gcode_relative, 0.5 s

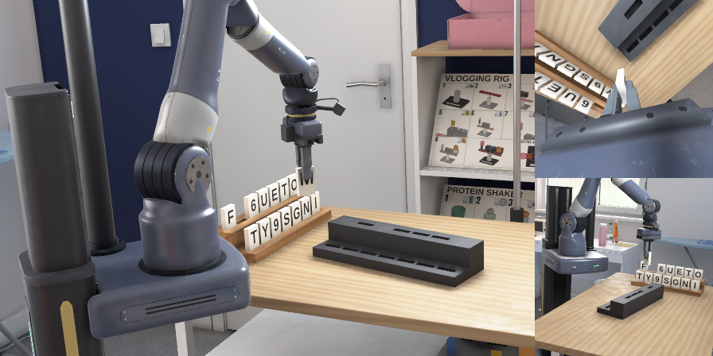R 411 238 992, 0 1 -100, 3 -100 -1, 11. Base. Camera -296 -1511 1472, 32 91 -25, 93 -35 -7

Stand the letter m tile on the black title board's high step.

G91 G1 X93.4 Y-99.9 Z-0.6 A0.2 B-0.1 C-28.7 S0.0
